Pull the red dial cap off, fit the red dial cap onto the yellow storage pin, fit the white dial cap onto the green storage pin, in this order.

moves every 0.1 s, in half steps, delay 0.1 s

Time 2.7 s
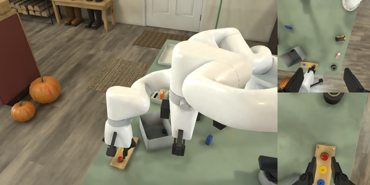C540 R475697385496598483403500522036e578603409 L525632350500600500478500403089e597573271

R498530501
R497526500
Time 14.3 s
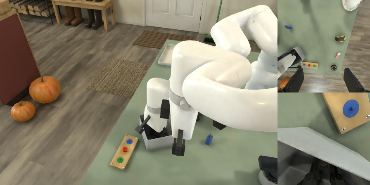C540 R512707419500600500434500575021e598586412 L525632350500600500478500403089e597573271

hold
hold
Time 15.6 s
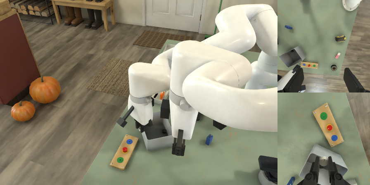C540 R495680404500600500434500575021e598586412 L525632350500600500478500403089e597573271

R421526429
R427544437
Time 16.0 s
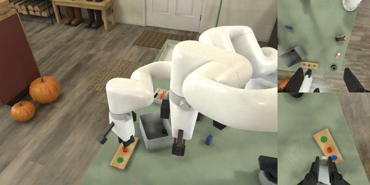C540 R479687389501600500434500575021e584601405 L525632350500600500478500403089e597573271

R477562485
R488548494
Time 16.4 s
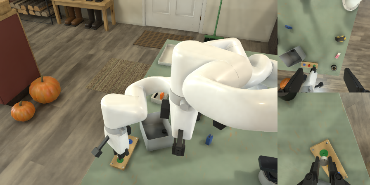C540 R475699386500600500434501575021e577611403 L525632350500600500478500403089e597573271

hold
R498500501
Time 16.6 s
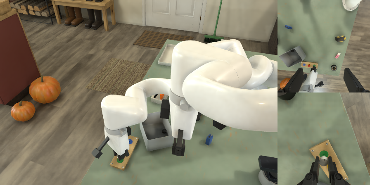C540 R475699386500600499434500575021e577612402 L525632350500600500478500403089e597573271

hold
hold
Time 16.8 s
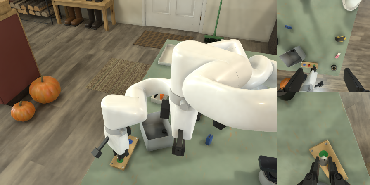C540 R474699386500600500434500575021e577612402 L525632350500600500478500403089e597573271

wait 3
R503510500
R503520500
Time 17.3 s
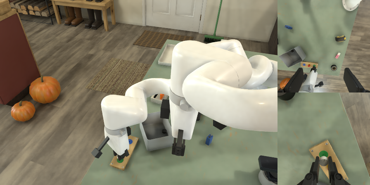C540 R474699386500600500434500575021e577612402 L525632350500600500478500403089e597573271

R502520499
R500512500
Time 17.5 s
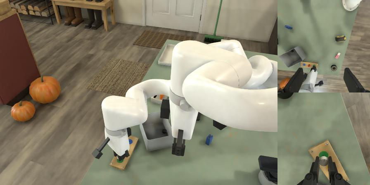C540 R475701386500600500434500575021e577612402 L525632350500600500478500403089e597573271

R498508501
R501512502
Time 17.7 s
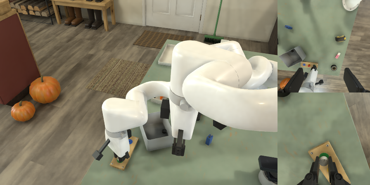C540 R475703386500600500434500575021e577613402 L525632350500600500478500403089e597573271

R500514500
R500514500
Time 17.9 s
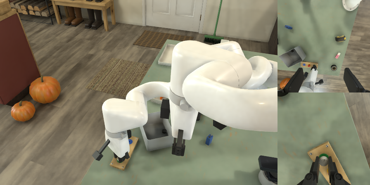C540 R475704386500600499434500575021e576613402 L525632350500600500478500403089e597573271

hold
hold
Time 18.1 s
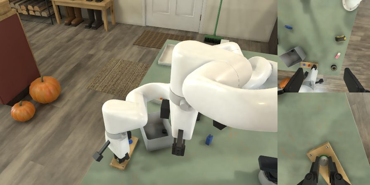C540 R475705386500600500434500575021e576614402 L525632350500600500478500403089e597573271

hold
R501502502500500500515
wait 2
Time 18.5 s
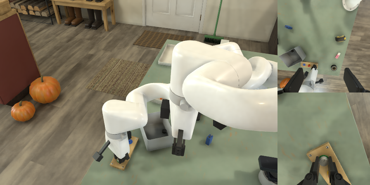C540 R475705386500600500434500575021e576614402 L525632350500600500478500403089e597573271

hold
R499498498
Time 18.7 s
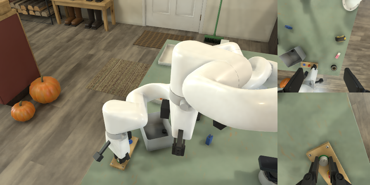C540 R475706386500600500434500575028e576614402 L525632350500600500478500403089e597573271

hold
R499492498
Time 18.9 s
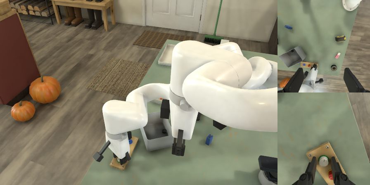C540 R475705386500600500434500575036e576614402 L525632350500600500478500403089e597573271

R500464500
R500428500
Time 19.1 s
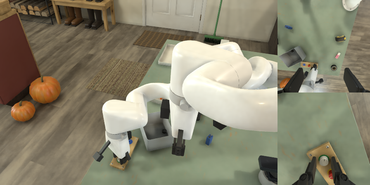C540 R475704386500600500434500575036e576613402 L525632350500600500478500403089e597573271

R497398500
R500394500e511470514
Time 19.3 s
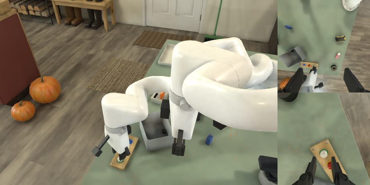C540 R475694386499600499434500575036e578610403 L525632350500600500478500403089e597573271

R500404500e507478512
R500422500e502484513
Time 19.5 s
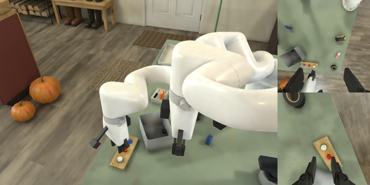C540 R475683386499600499434500575036e579606404 L525632350500600500478500403089e597573271

R501458502
R500486500
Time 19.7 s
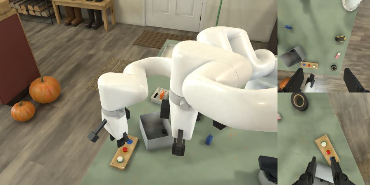C540 R475675386499600499434500575036e580604406 L525632350500600500478500403089e597573271

R502502499
hold
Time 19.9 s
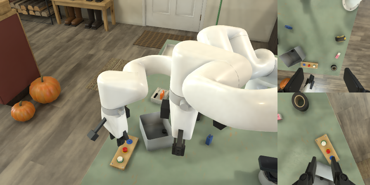C540 R475675386500600500434500575036e580604406 L525632350500600500478500403089e597573271

hold
hold
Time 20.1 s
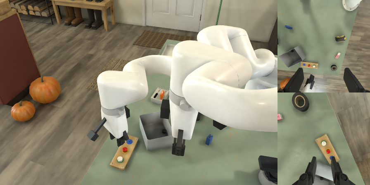C540 R475675386500600500434500575036e580604406 L525632350500600500478500403089e597573271

hold
hold
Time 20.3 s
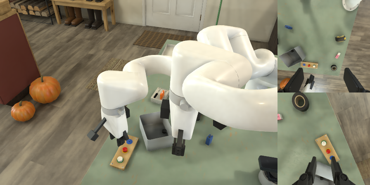C540 R475675386500600500434500575036e579604406 L525632350500600500478500403089e597573271

hold
hold
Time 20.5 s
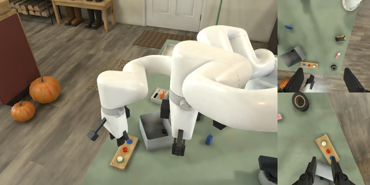C540 R475675386500600500434500575036e579604406 L525632350500600500478500403089e597573271

hold
hold
